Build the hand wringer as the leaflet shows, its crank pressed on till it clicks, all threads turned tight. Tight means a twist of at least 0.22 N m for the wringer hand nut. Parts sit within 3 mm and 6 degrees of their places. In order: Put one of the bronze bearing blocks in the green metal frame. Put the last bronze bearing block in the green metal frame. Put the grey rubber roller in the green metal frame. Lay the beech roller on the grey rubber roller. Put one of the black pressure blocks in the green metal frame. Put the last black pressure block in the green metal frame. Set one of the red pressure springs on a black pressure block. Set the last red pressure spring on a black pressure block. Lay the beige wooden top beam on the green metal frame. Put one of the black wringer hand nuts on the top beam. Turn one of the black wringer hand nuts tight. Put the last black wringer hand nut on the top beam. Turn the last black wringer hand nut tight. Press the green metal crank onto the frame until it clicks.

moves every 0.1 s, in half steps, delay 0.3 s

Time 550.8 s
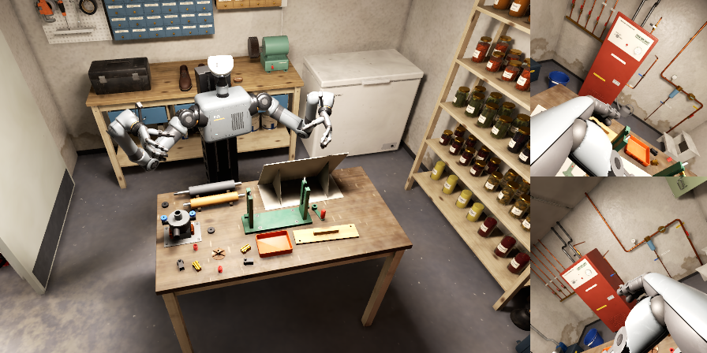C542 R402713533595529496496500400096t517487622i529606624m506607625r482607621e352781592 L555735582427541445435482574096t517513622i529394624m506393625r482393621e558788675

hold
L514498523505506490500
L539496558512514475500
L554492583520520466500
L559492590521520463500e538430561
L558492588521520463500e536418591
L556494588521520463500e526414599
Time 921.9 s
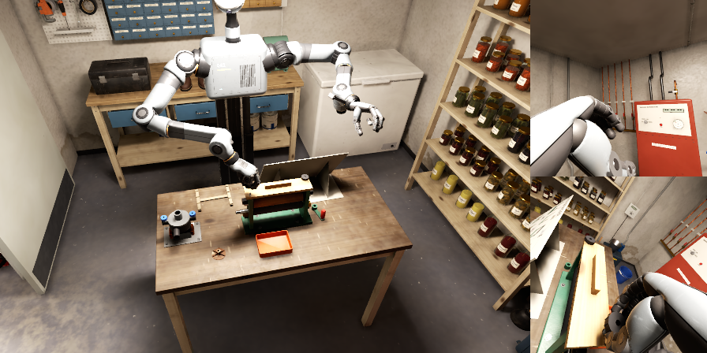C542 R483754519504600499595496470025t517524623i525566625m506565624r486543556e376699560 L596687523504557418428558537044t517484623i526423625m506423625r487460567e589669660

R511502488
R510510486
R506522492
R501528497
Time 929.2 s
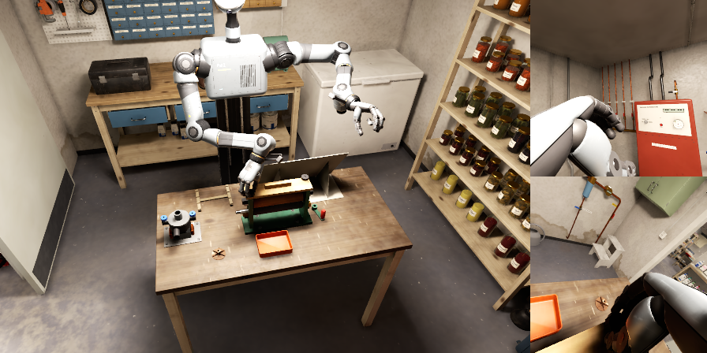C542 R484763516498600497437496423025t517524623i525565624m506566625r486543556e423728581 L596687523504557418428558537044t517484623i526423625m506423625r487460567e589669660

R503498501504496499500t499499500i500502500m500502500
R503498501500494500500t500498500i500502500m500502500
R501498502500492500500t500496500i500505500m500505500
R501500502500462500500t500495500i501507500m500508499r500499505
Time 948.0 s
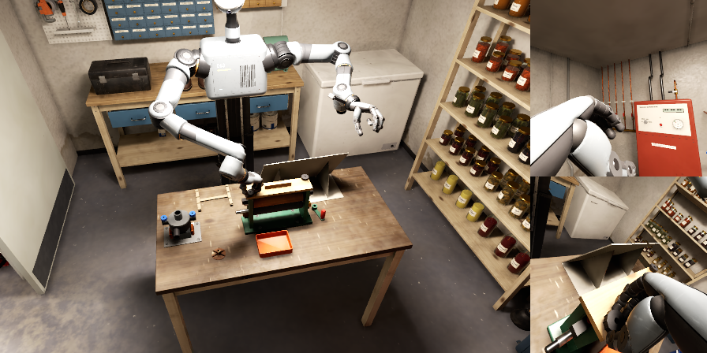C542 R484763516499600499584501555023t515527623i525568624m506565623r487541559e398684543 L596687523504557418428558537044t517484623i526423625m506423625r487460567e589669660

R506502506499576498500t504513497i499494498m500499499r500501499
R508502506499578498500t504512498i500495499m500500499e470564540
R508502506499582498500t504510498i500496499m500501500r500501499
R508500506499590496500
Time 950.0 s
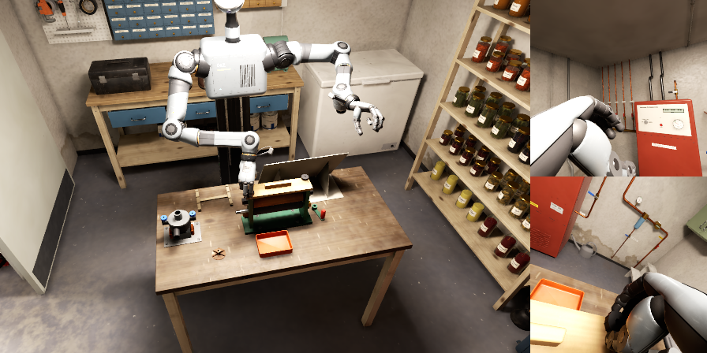C542 R484763517501600500483500401027t515525624i526569625m506567624r486543556e401718566 L596686523504557418428558537044t517484623i526423625m506423625r487460567e589669660

R502500499501472502500t501495500i500504500m500506500r500499504
R500500500500434500500t502495500m500506500r500499505
R496500501500406500500t501497500r500500506e415450481
R494500502500394500500i500501500m500501500r500499506
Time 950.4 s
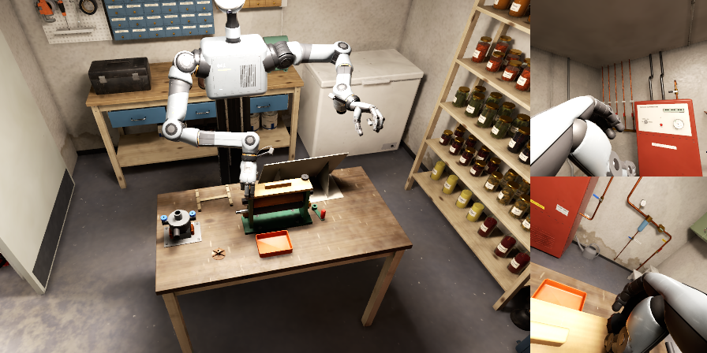C542 R485763517500600500489500401033t516522623i526572625m506570624r486543556e401718565 L596687523504557418428558537044t517484623i526423625m506423625r487460567e589669660

R496498501500392500500i500501500r500499505
R499500503500392500500
R501498502500398500500r500499502e475408452
R502498499501408502500
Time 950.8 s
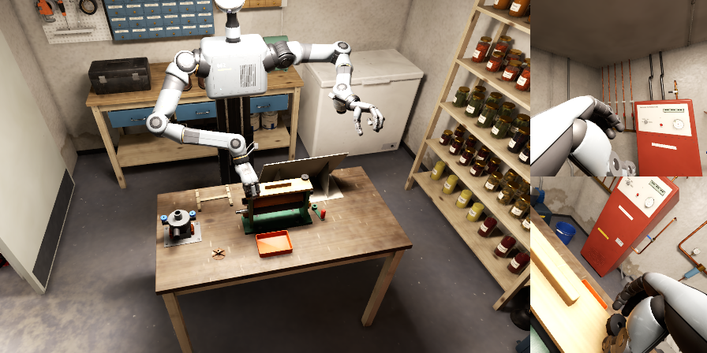C542 R485763517500600500554500416040t517518623i526574625m506575624r487541564e386709562 L596687523504557418428558537044t517484623i526423625m506423625r487460567e589669660

R499498498503416501500
R499500496502420499500 L503500501
R497498497500424500500
R498498501500422500500
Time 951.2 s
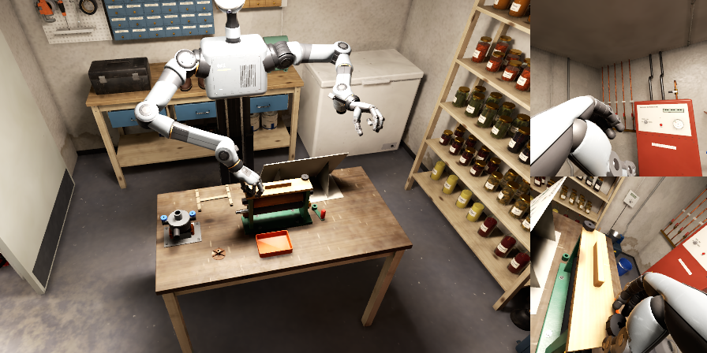C542 R485763517499600500596501472040t517518623i526575625m506575624r487540567e380691553 L596687523504557418428558537044t517484623i526423625m506423625r487460567e589669660

R501498502503412501500
R501498502503402501500
R501496502503396501500
R501498502501392502500
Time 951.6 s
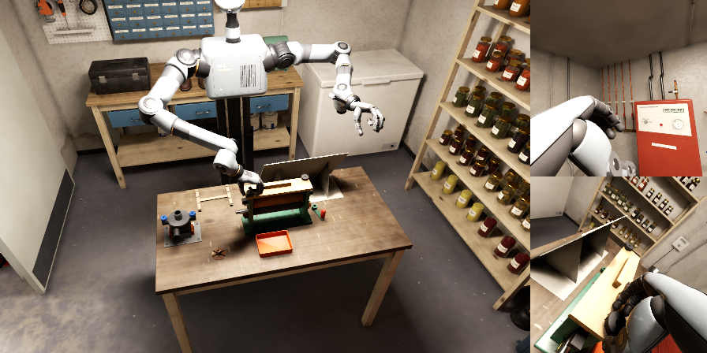C542 R484763517500600499596501529040t517518623i526575625m506575624r487540567e388681545 L596687523504557418428558537044t517484623i526423625m506423625r487460567e589669660

R500498500501392502500
R500498500501394502500e617492495
R500498500501394504500
R498498501499400504500
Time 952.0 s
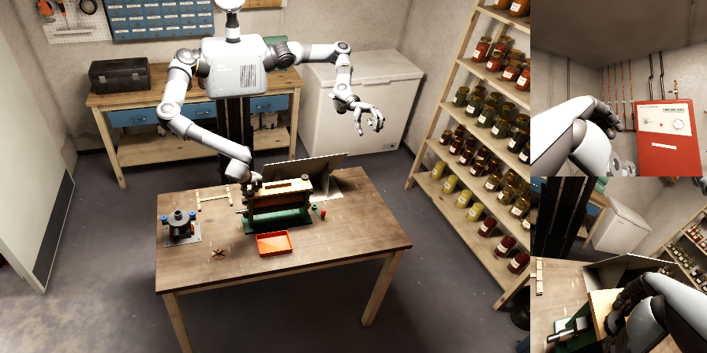C542 R484763517501600499549500587040t517518623i526575625m506575624r487540567e406685543 L596687523504558418428558537044t517484623i526423625m506423625r487460567e589669660

R498498501499436504500
R497498499499476503500 L496498499
hold
hold
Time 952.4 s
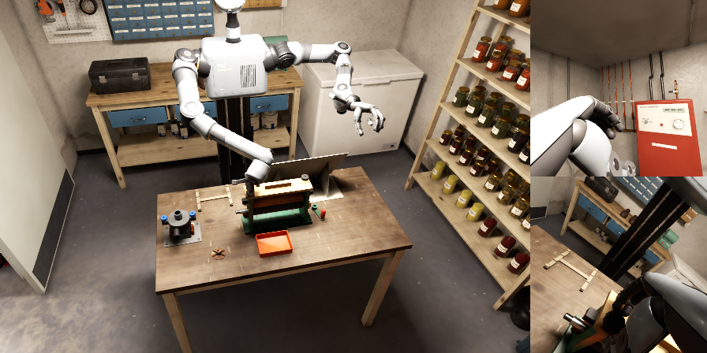C542 R485763517501600500479500598040t517518623i526575625m506575624r487540567e428684543 L597687523504557418428558537044t517484623i526423625m506423625r487460567e589669660

hold
hold
Rt500505500i500495500m500496500
R503500501500502500500 L503500503
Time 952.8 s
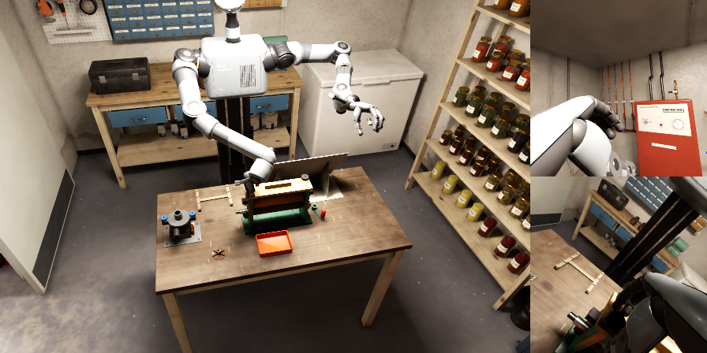C542 R484763517500600500474500597040t517518623i526575625m506575624r487540567e430684544 L596686523504557418428558537044t517484623i526423625m506423625r487460567e589669660

R500500500500504500500i500495500m500496500 L501500502
R498500501500506500500t500504500i500495500m500496500
R498500501500506500500m500496500
R498500501500504500500t500499500i500499500m500501500
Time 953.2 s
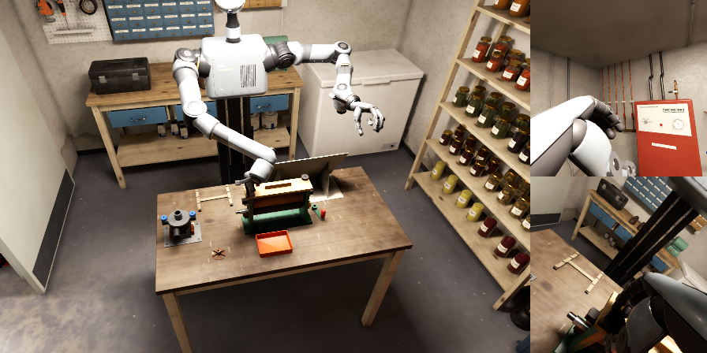C542 R485763517500600500475500597033t517522623i526571625m506572624r487540567e430684544 L596687523504557418428558537044t517484623i526423625m506423625r487460567e589669660

R500500500500504500500t501506499i500497499m500499500r500500499
R500500500500512500500t501513497i500494498m500496498r500500497
R501500502500546500500t502518496i499492498m500493498e463498492
R501500502499584498500i499492498r500500497
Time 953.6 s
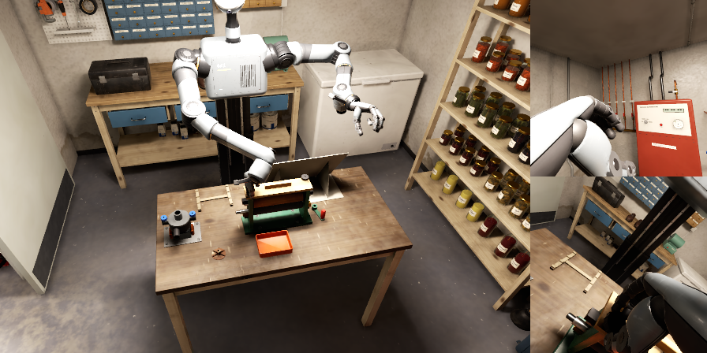C542 R484763517500600500479500598030t517523624i525569625m506569624r487540567e429684544 L596687523504557418428558537044t517484623i526423625m506423625r487460567e589670660

R501500502499602498500t502518496i499490498m500494499r500500497
R501500504501604497500t502518495m500494498r500500497e392506502
R501500504501604497500t502519495i499489498m500493498r500500497
R503502503499604498500r500500497e395492514
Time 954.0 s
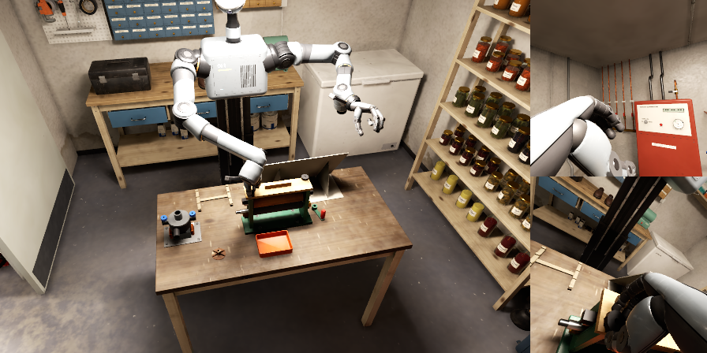C542 R484763517499600499522501598026t517525623i525568624m506567624r487540563e421684542 L596687523504557418428558537044t517484623i526423625m506423625r487460567e589670660

R503502503499600498500t503517495i499491497m500494498
R503502503499596498500t503515497i499492498m500496499r500501498
R504502501499588498500t503514497i500494498m500497499
R505502502499580498500t503514497r500501499e455500518
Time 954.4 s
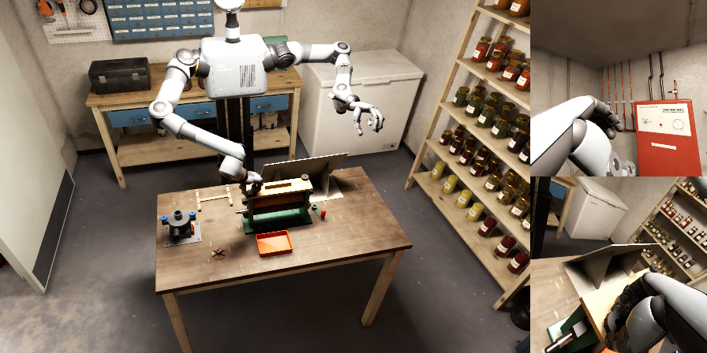C542 R484763517499600500584501555025t516525623i525567625m506566624r487540559e398684543 L596687523504557418428558537044t517484623i526423625m506423625r487460567e589670660

R505502502499576498500t503513497r500501499e461532528
R505502502499578498500r500501499
R507502502497580499500t504515497r500501499
R507502502497588499500
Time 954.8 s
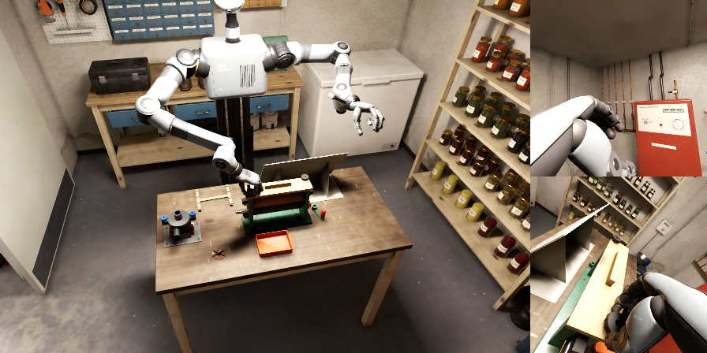C542 R484763517499600500600501495026t515524623i525566624m506566624r487541558e385681547 L596687523504557418428558537044t517484623i526423625m506423625r487460567e589670660

R507500502497598499500t505517496m500496499r500501499
R506500500497604499500t505516496
R508500499497606499500
R508500497498606501500e580566523
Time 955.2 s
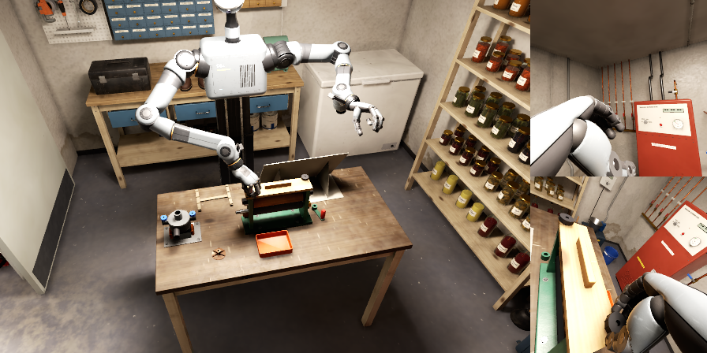C542 R484763517500600501578501438026t515524623i525566624m506567624r486542557e380696555 L595686523504557418428558537044t517484623i526423625m506423625r487460567e589669660

R508500497498606501500e594554516
R506500498496588501500e585540513
R506500500499546503500
R506500498499514503500
